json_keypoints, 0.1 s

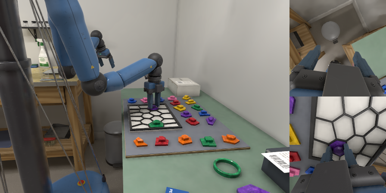R 471 -102 45, 0 1 -100, -98 -19 0, 35. L 358 448 177, 33 28 -90, 61 -79 -2, 94. Base. Camera 75 -895 377, 38 87 -31, 92 -40 1
{"right": {"points": [470.2, -102.4, 164.8, 497.4, -96.5, 44.9, 443.8, -106.9, 44.7]}, "left": {"points": [317.5, 414.6, 284.7, 392.2, 403.1, 175.4, 322.8, 493.6, 178.1]}, "base": [0.0, 0.0, 0.000]}

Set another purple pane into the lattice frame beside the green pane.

{"right": {"points": [470.2, -102.4, 169.5, 497.5, -96.3, 49.7, 443.9, -106.9, 49.4]}, "left": {"points": [317.4, 414.5, 284.8, 392.1, 403.0, 175.5, 322.8, 493.5, 178.2]}, "base": [0.1, 0.0, 0.000]}
